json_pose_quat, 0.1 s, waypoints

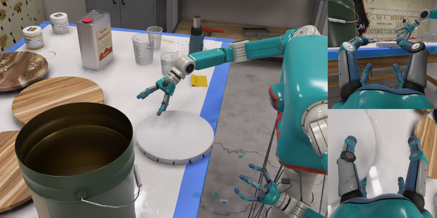R 610 -98 70, 53 52 -67, 66 -75 -6, 126, tips 0 -73 123, 72 0 123, 0 72 123, -73 0 123. L 206 162 4, 91 -17 37, -38 -66 64, 81, tips 0 48 123, 47 0 123, 0 -47 123, -48 0 123. Camera 252 1113 951, 20 -79 -58, -97 -24 0
{"right": {"position": [0.610, -0.098, 0.070], "rotation": [0.170, -0.858, -0.312, -0.371], "gripper": 0.126, "thumb": [0.000, -0.073, 0.123], "index": [0.072, 0.000, 0.123], "middle": [0.000, 0.072, 0.123], "ring": [-0.073, 0.000, 0.123]}, "left": {"position": [0.206, 0.162, 0.004], "rotation": [0.380, 0.539, 0.160, 0.734], "gripper": 0.081, "thumb": [0.000, 0.048, 0.123], "index": [0.047, 0.000, 0.123], "middle": [0.000, -0.047, 0.123], "ring": [-0.048, 0.000, 0.123]}}

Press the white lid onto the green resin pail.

{"right": {"position": [0.587, -0.067, 0.070], "rotation": [0.168, -0.860, -0.304, -0.373], "ring": [-0.074, 0.000, 0.123]}, "left": {"position": [0.206, 0.163, 0.003]}}
